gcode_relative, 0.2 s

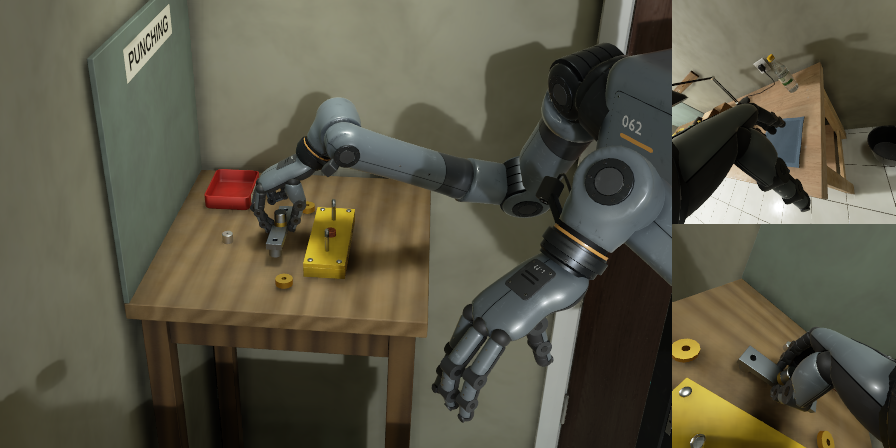R 429 -566 46, 1 0 -100, 85 -53 1, 23, tips 17 26 123, 25 65 124, 6 65 125, -14 42 56. L 484 146 254, 0 0 -100, -100 0 0, 96, tips 17 13 122, 29 -106 123, 6 -107 125, -18 -107 121. Base. Camera 931 685 822, -38 -78 -50, -90 44 0

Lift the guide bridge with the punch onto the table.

T1 G91 G1 X-0.4 Y-0.6 Z-8.6 A0.0 B0.0 C0.0 S7.5
